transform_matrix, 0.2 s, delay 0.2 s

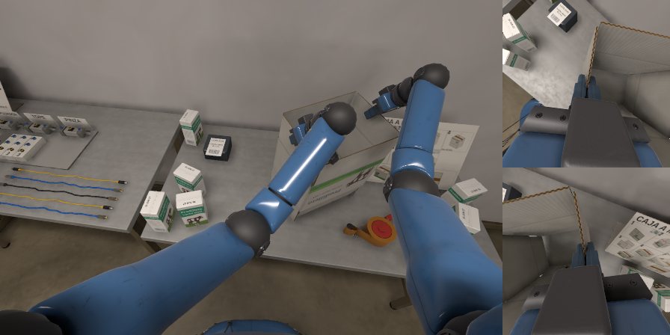R 760 -414 393, 46 20 -86, 40 -91 0, 7. L 635 -138 394, 54 25 -80, 40 -91 -1, 7. Base. Head 0 52. Camera 106 0 916, 62 0 -78, 0 -100 0
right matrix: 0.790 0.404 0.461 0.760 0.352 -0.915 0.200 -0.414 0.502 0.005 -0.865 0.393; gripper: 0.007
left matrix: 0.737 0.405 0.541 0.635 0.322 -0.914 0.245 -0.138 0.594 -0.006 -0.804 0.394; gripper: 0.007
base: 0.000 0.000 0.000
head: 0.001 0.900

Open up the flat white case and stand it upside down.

right matrix: 0.791 0.405 0.459 0.759 0.354 -0.914 0.198 -0.415 0.499 0.006 -0.866 0.392; gripper: 0.028
left matrix: 0.739 0.406 0.537 0.635 0.324 -0.914 0.245 -0.138 0.590 -0.007 -0.807 0.393; gripper: 0.026
